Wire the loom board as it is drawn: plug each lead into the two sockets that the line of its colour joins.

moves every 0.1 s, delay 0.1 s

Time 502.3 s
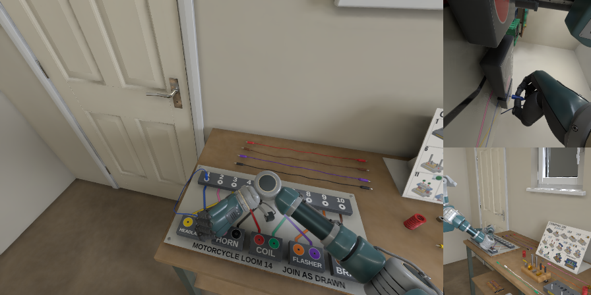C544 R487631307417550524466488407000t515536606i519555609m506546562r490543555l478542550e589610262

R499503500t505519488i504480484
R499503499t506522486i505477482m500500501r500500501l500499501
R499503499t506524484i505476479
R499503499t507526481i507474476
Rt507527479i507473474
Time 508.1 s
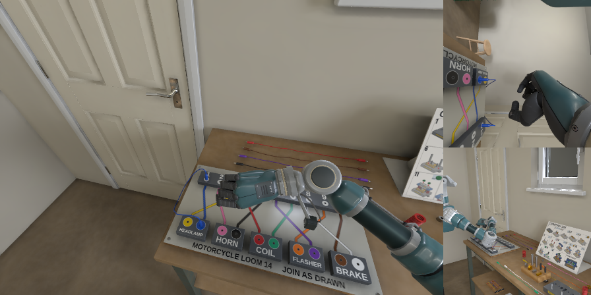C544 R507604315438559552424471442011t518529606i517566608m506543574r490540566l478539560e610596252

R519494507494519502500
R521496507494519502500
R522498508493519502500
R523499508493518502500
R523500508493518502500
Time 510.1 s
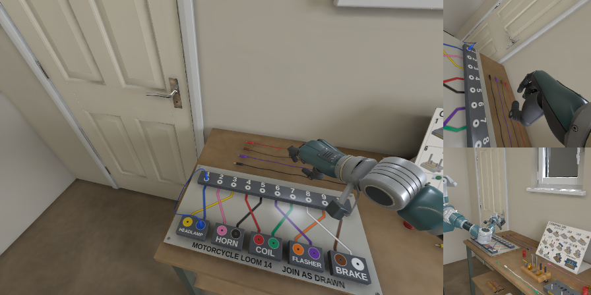C544 R561603336499589545442463572011t518529606i517566608m506543574r490540566l478539560e623581231

R524500510491515508500
R524500510491515508500e501495503
R524499510491515509500
R524499509491515509500
R523499509492515510500
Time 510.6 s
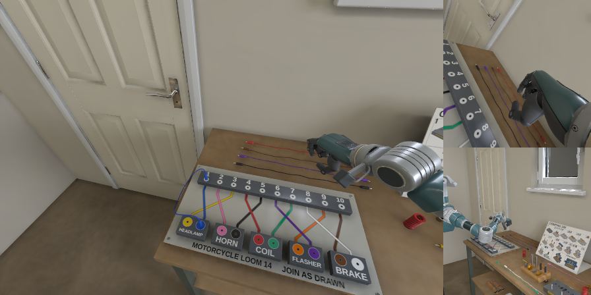C544 R574604340495595530469470590011t518529606i517566608m506543574r490540566l478539560e623579233

R523499509493515510500
R523500508493515511500
R522500508494515512500
R522499508495515512500
R522500508495515512500
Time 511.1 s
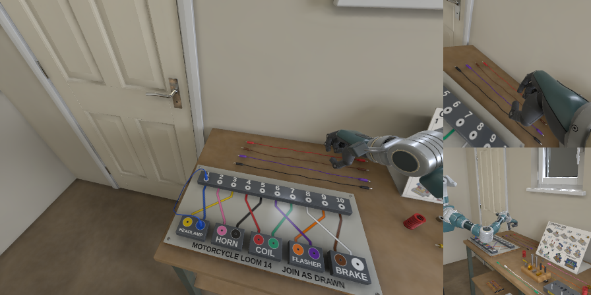C544 R585604345483596521500479598011t518529606i517566608m506543574r490540566l478539560e623579235

R522500507496515512500
R521500507497515512500
R519500505498514511500
R515501504499511510500
R510500503499507507500
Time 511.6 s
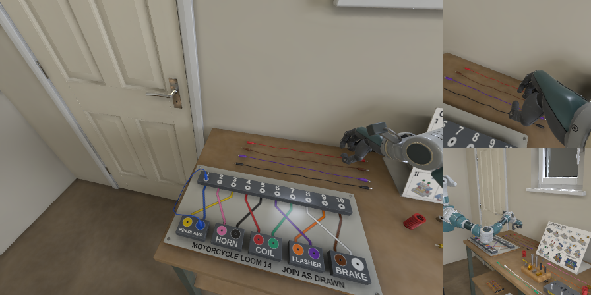C544 R596604348468592522529488595011t518529606i517566608m506543574r490540566l478539560e622580235

R504499501500504503500
R500498500
R499499499500500499500
hold
hold
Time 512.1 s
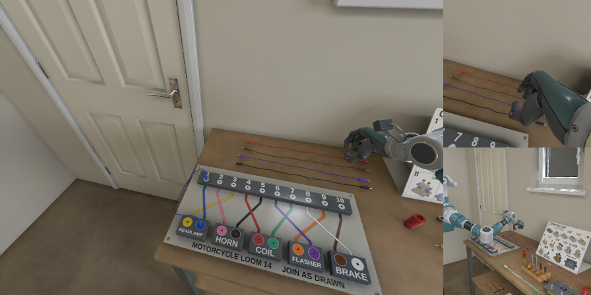C544 R598604349465591523534489594011t518529606i517566608m506543574r490540566l478539560e622580235

B500499500
B499495500
B499490500
B498485500
B498480500
R499500499 B497475499
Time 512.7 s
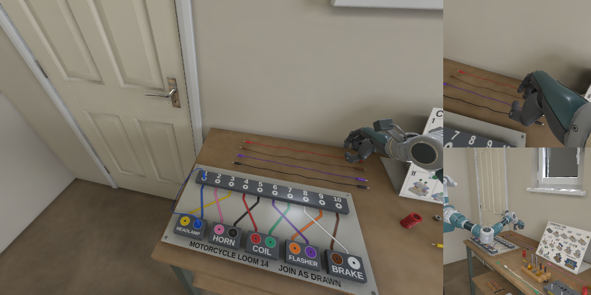C544 R598604349465591523534489594011t518529606i517566608m506543574r490540566l478539560e623580235

B496470499
B496466499
B496462500
B495458500
B494455499
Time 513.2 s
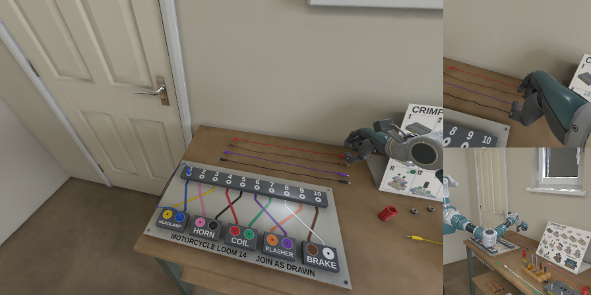C544 R598604349465591523534489594011t518529606i517566608m506543574r490540566l478539560e623580235

B494452499
B494450499
B494448499
B494447499
B494446499
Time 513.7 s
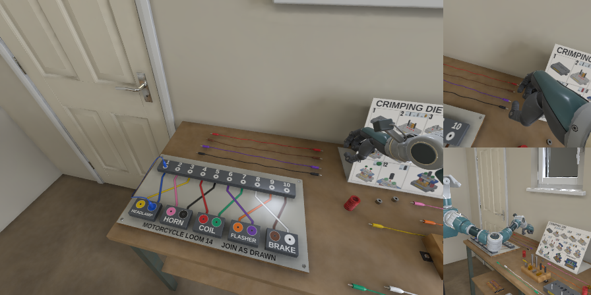C544 R598604349465591523534489594011t518529606i517566608m506543574r490540566l478539560e623580235

B494445499
B493445499
B493446499
B493448499
B494449499
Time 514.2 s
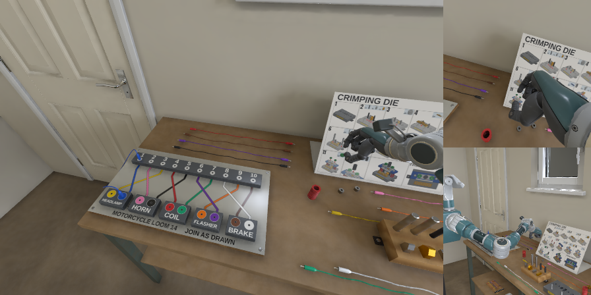C544 R598604349465591523534489594011t518529606i517566608m506543574r490540566l478539560e622580235

B495451499
B495454500
B495457500
B495460500
B496464499
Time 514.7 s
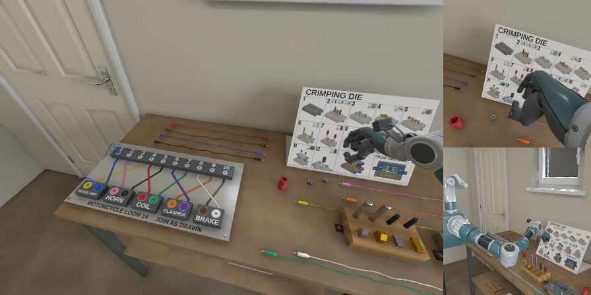C544 R598604349465591523534490594011t518529606i517566608m506543574r490540566l478539560e622580235

B496469499
B497473499
B497477500
B498482500
B498488500
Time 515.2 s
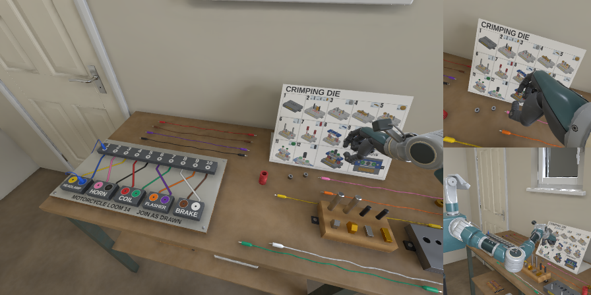C544 R598604349465591523534489594011t518529606i517566608m506543574r490540566l478539560e622580235

B499493500
hold
hold
hold
hold
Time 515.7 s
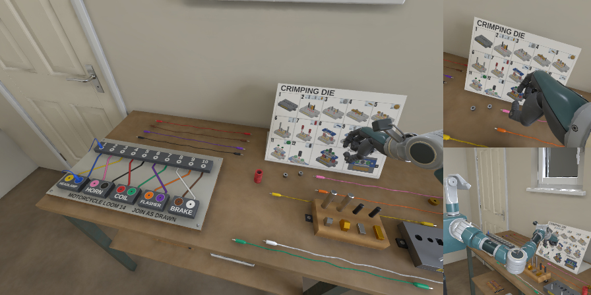C544 R598604349465591523534489594011t518529606i517566608m506543574r490540566l478539560e622580235

hold
R500509500
R500521501
R501535502
R503543502
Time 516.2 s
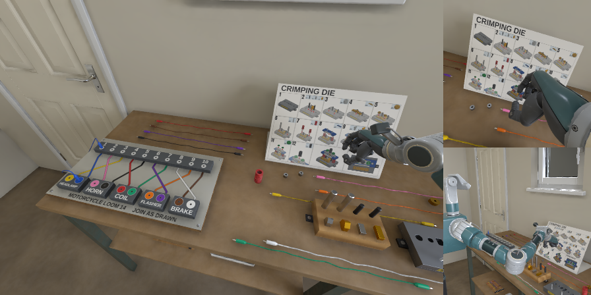C544 R598608349465591523534489594011t518529606i517566608m506543574r490540566l478539560e622582235

R503547503500499500500
R503546503
R502537502
R501526501
R500516500
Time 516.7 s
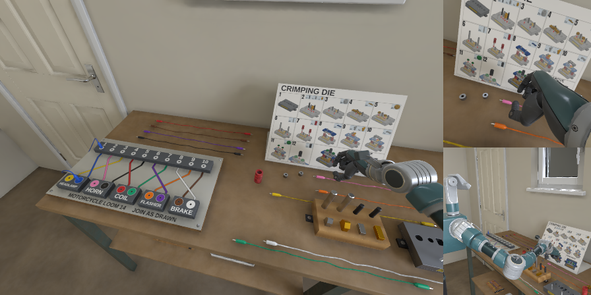C544 R600630351465591522532490594011t518529606i517566608m506543574r490540566l478539560e619589234

R499510499
hold
hold
R499499500
hold
hold
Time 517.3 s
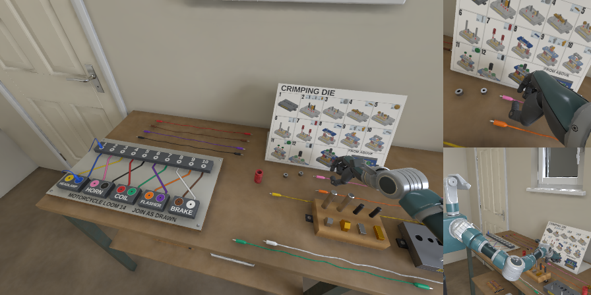C544 R601636351465591522533490594011t518529606i517566608m506543574r490540566l478539560e618591235

R498499499
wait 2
R495506503
R492513506
R489518509
R491517508
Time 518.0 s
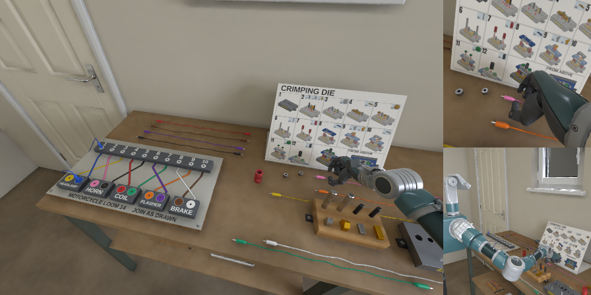C544 R599638352465591522532490594011t518529606i517566608m506543574r490540566l478539560e617593236

R493515505
R496511502
R498508501501500500500
R498507501
R498505500
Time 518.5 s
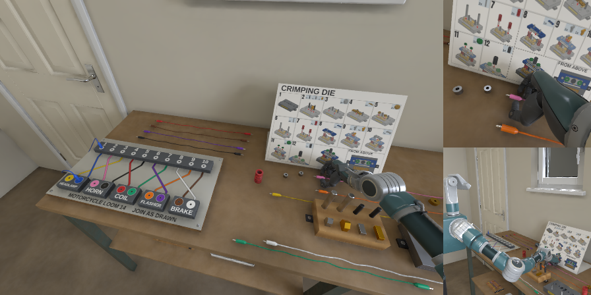C544 R597645355465591522532489594011t518529606i517566608m506543574r490540566l478539560e614597239

hold
Rt499499501
hold
Rt499502501i500497500
Rt500504501i501495500
hold
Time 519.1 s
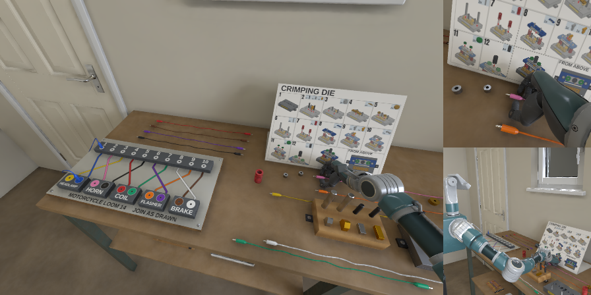C544 R597646355465591523532489594009t518529605i518564608m506543574r490540566l478539560e614597240

Ri501495500
Rt499502501i500495500
Rt499502501i500495500
Rt499502501i500495500
Rt499503501i501495500
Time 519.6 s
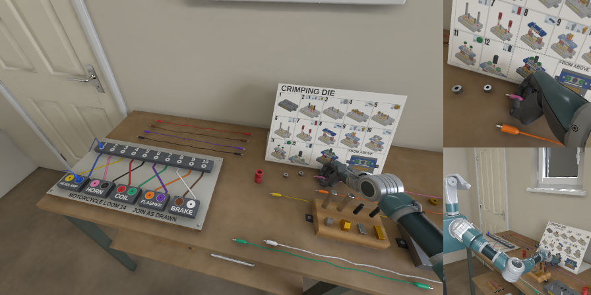C544 R597646355465591523532489594001t518534606i518557608m506543574r490540566l478539560e614597240

Rt499501501i500499500
Rt500502498i501497497m500500499r500500499l500500499
Rt500507496i501493495m500500497r500500497l501500498
Rt500506497i501494496l501501497
Rt499507498i501493497m500500497r500500497
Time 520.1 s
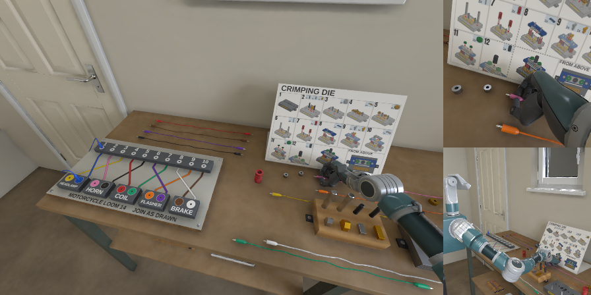C544 R597646355465591523532489594000t519535605i519555607m507543572r490540564l479539558e614597239

Rt500508497i502492496m500500497r500500497l501500497
R499501499i502491496m500500497r500500497l500500498
R499498499t500509496i502490495m500500497r500500497l500500498
R499493499
R498487499t500510495i500490494m500500497r500501498l500501498
R498483499t501507497i498494496m500500497r500501498e505491500
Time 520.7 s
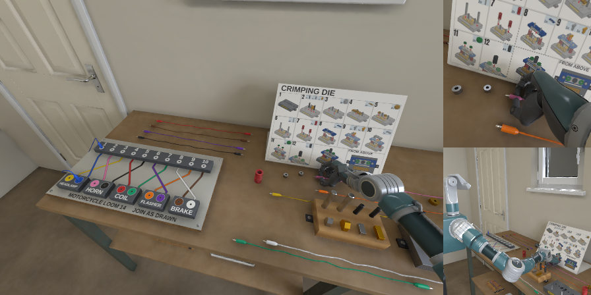C544 R597645355465591522532489594000t518535606i522554608m507544568r490540560l479539554e614597239

R498482499t501505497m500500497r500501498l500501498
R499483499m500501498r500501498l500501498
R499489499i500494496m500501498
Rr499501499l500501499
hold
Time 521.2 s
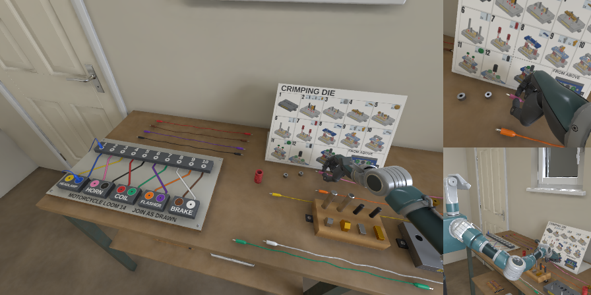C544 R597638355465591523533489594000t518534607i519555609m507544564r490542557l478541551e616594239

hold
R498507499
R498514499
R499517499
R499514499
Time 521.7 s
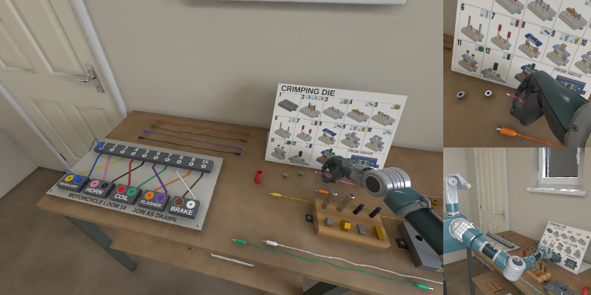C544 R596641355465591523532489594000t518534607i519555608m507545563r490542556l478542551e615595239

R499511499
R499507499
R499503500
Rt501506497i501495497r500501499
hold
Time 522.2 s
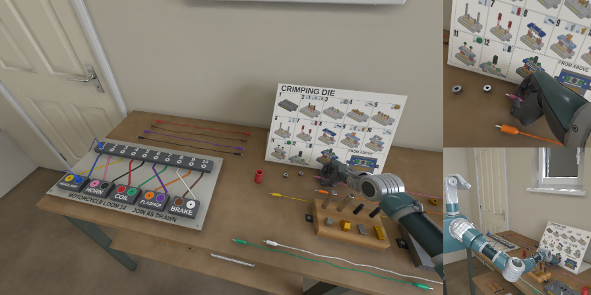C544 R597646355465591523532489594000t518534606i519554608m507545563r490542556l478542551e614596239

hold
Rt500504499i500497499
Rt500501500i500499500
Rt500499500i500501500
Rt500498500i500502500
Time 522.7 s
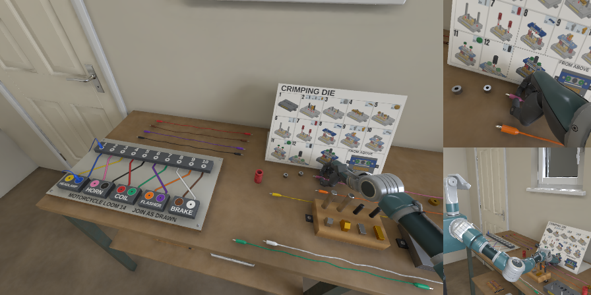C544 R597646355465591523532489594000t519535606i519554608m507545563r490543556l478542551e614597239

Rt500497500i500503500
Rt500496500i500503500
Rt499494501i499507499m500499503r500499502l500499502
Rt499494501i499506500m500500506r500499504l500499503
Rt498495501m500500506r500497505l501498506
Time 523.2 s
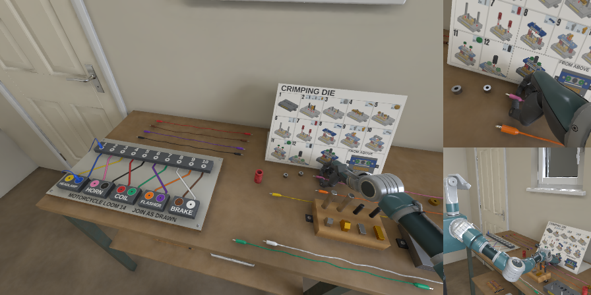C544 R597646355465591523532489594006t519531606i519559608m507544563r490543556l478542551e614597239

Rm500500506r500499506l501499504
Rm500500505l500500503
R499502499t498498501m500500504r500501503l500500502
R499504499r500500502
Rm500500502r500500502
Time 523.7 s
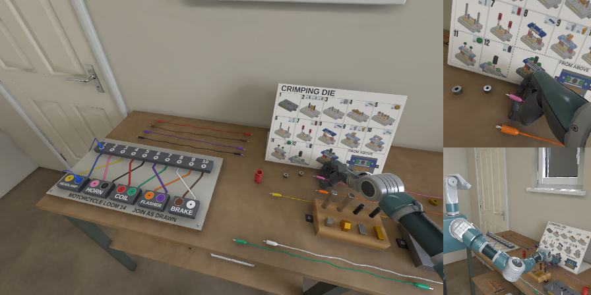C544 R597646355465591523532489594011t518527606i518563608m507544573r490541563l478540557e614596239

Rl501500501
Rr500499501
hold
Rt499502501i500495500l500499501
Rt499503501
Rt499504501i500495500
Rt499505501i501495500
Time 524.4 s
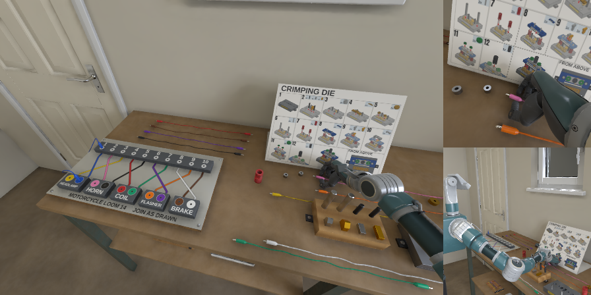C544 R597646356464591523532489594008t518528606i518560608m507544574r490540566l478539559e614597240

Ri501495500
Rt499504501i501495500
Rt499503500i500495499
Rt499500500i500498499
Rt499504498i501495496m500500498r500501498l501501498
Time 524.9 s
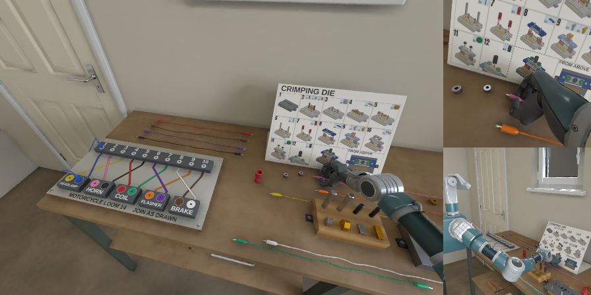C544 R597646356464591523532489594000t519534606i519554609m507544574r490540566l478539559e614597240

Rt500509496i502491494m500500497r500500497
Rt500510495i502490493m500500497l501500497
Rt500511495i502488493m500500497r500500497l501500498
R499501499m500500497r500500497l500500498
R499497499m500500497r500500497l500500498
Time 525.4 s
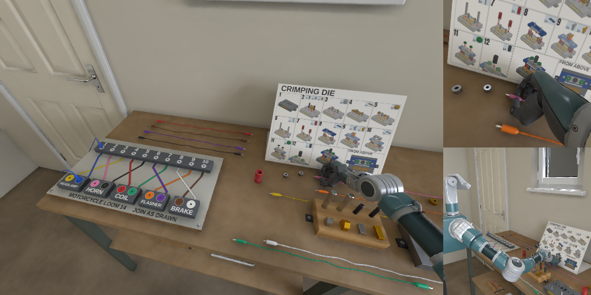C544 R597646356465591523532489594000t519534606i520554608m507544571r490540563l479539557e614597240

R498492499m500500497r500500497l500500498
R498486499m500500497l500501498
R498482499t500507496i500492494m500500497r500501497l500501498
R499482499t500505497i500494496m500500497l500501498
R499485499m500500497l500501498
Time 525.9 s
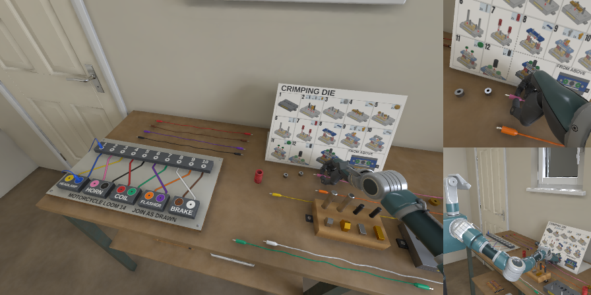C544 R596642355465591523532489594000t518534606i519553609m507544566r490540559l478540553e615595239

R499492499r500501499
Rm500501498l500501499
hold
Rr499501499
R498495500500499499500
R498485500499496497500
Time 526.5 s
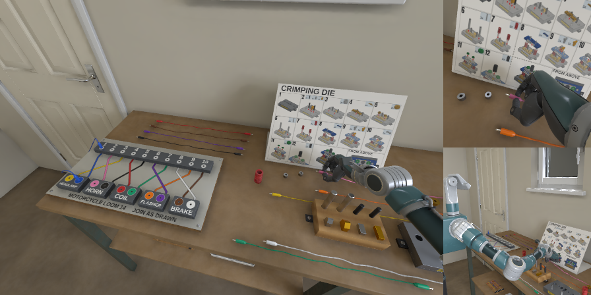C544 R597638355465591523532489594000t518534606i519553609m507545563r490542557l478542551e616594239

R498472500498492495500
R497459501497488492500
R496450501497486490500
R496445501497484489500
R497445500497484489500
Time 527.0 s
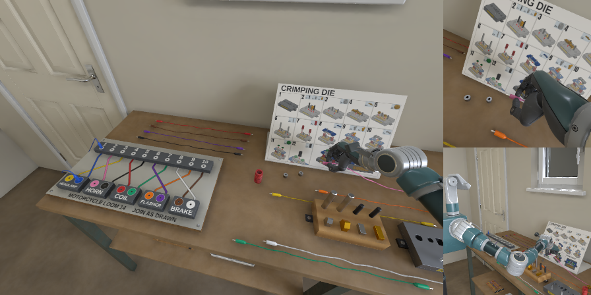C544 R596623356471595514517490598000t518534606i519553609m507545562r490542556l478542551e618587243

R500445499498483489500
R504447497499483488500e502475515
R508448496500483488500e502474513
R513449494501484488500e502474511
R518451492501484489500
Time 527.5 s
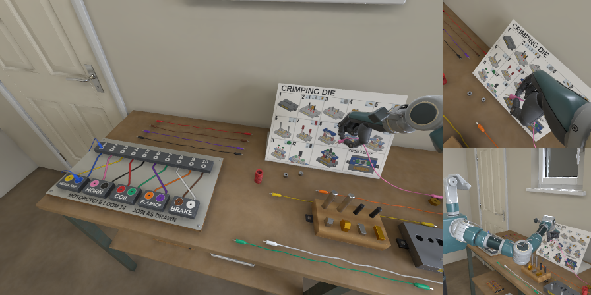C544 R599596355488599505485493599000t518534606i519553609m507545562r490542556l478542551e619574251

R521452490502484489500
R522453489503483489500
R523453489503483489500
R523453489504483489500
R522453490505484489500
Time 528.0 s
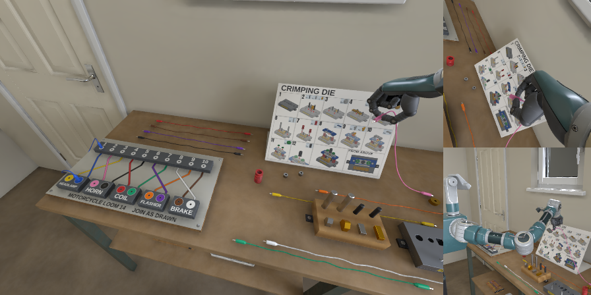C544 R610572351505600508456495590000t518534606i519553609m507545562r490542556l478542551e619562255

R523453489505484489500
R523453489506484489500
R523454488507483490500
R523454488507483491500
R524454488507483491500
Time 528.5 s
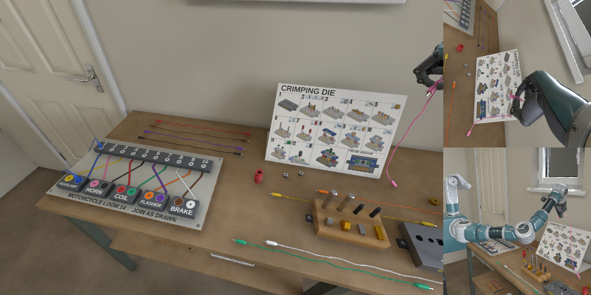C544 R623548346518596522431497572000t518534606i519553609m507545562r490542556l478542551e618550258

R522455488508484491500
R521456487508484491500
R516461485508485493500
R506470481506488495500r500501500
R498480478504492496500
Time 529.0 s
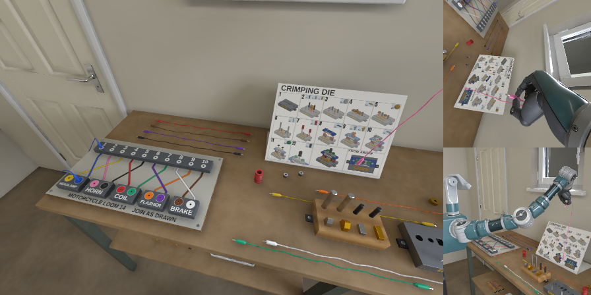C544 R635525341521589540413499549000t518534606i519553609m507545562r490542556l478542551e612532261

R491489477e511506485
R489495481
R491499489
hold
hold
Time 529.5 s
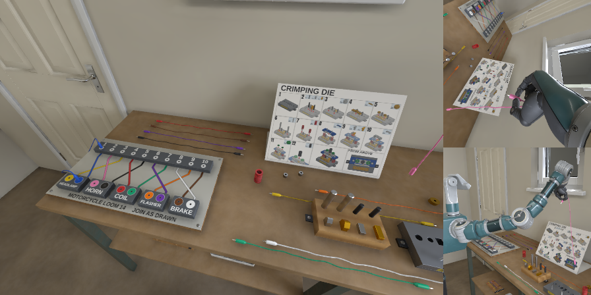C544 R633519333522587545410500543000t518534606i519553609m507545562r490543556l478542551e616533256

hold
hold
hold
R498499498
R498499498
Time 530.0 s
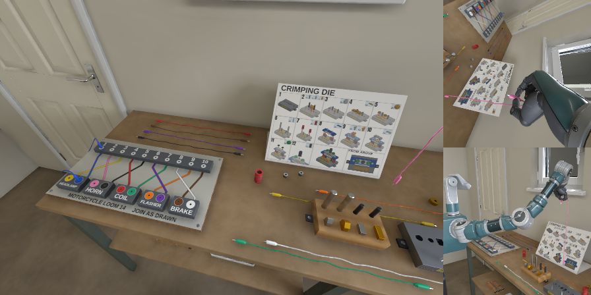C544 R633519332521587545410500543000t518534606i519553609m507545562r490543556l478542551e616533256

hold
hold
B500501500
B500505500
B501512500
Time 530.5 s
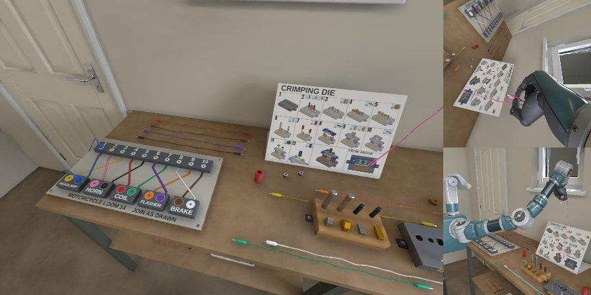C544 R633519332521587545410500543000t518534606i519553609m507545562r490543556l478542551e616533256

B502521500
B503530500
B504538501
B505546501
B506552501
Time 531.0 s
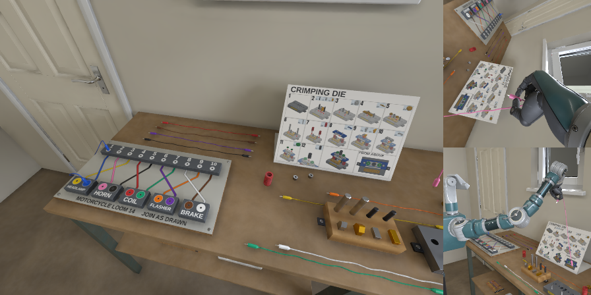C544 R632519333521587545410500543000t518534606i519553609m507545562r490543556l478542551e615533256

B506558500
B506562500
B507567500
B507570501
B507573501
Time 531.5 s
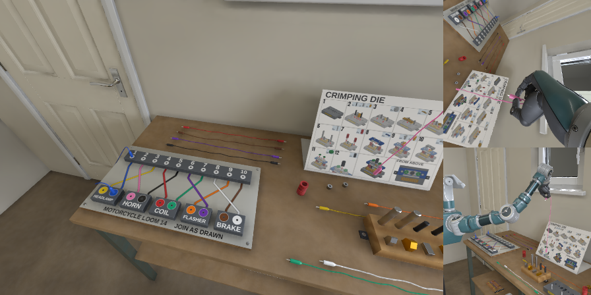C544 R632519332521587545410500543000t518534606i519553609m507545562r490543556l478542551e615533256

B507574501
R498499498 B508575500
B508574500
B508573500
B507570501
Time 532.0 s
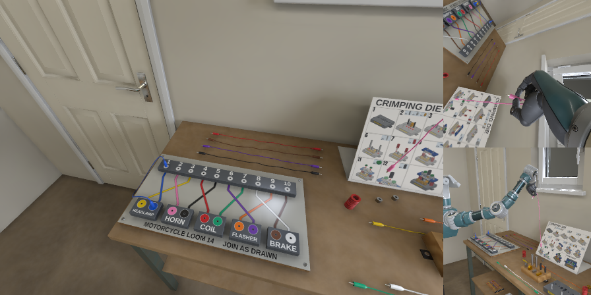C544 R633519332521587545410500543000t518534606i519553609m507545562r490543556l478542551e616533256

B506567501
B506562501
B506557500
B506551500
B504544500
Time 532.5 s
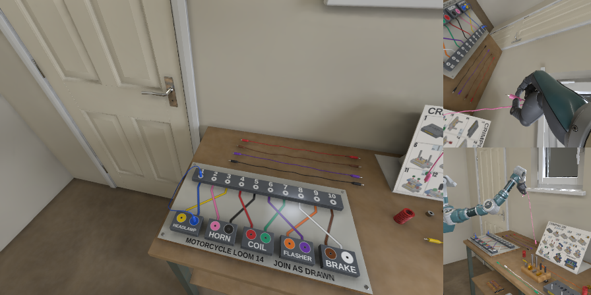C544 R633519332521587545410500543000t518534606i519553609m507545562r490543556l478542551e617533256

B504536500
B503528500
B502520500
B501512500
hold
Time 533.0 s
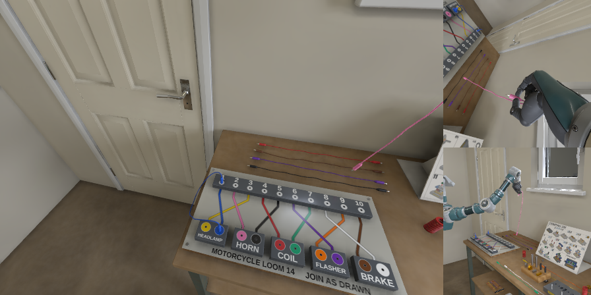C544 R633519332521587545410500543000t518534606i519553609m507545562r490543556l478542551e617533255

hold
hold
hold
hold
hold
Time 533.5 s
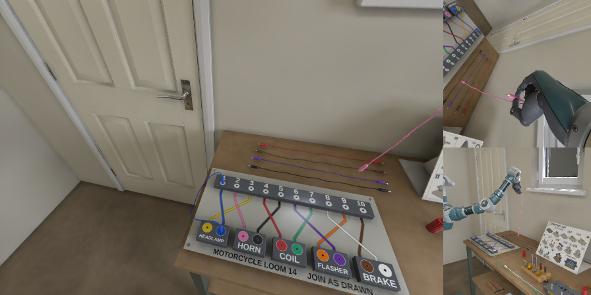C544 R633519332521587545410500543000t518534606i519553609m507545562r490543556l478542551e616533256

hold
hold
hold
hold
R486499502501499500500
